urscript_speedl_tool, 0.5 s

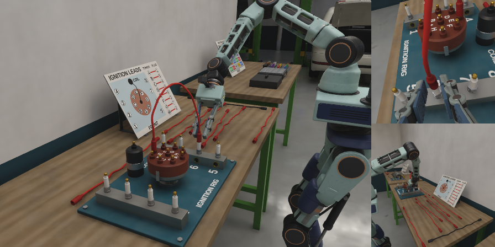R 52 387 934, -26 65 -71, -94 0 34, 24. Base. Camera 1328, 0 36 93, 100 0 0

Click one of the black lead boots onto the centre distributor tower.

speedl(in_tool([-0.002, 0.004, -0.118, -0.04, -0.06, 0.04]), a=5)
rq_move(211)
set_base([0.000, 0.000, 0.000])
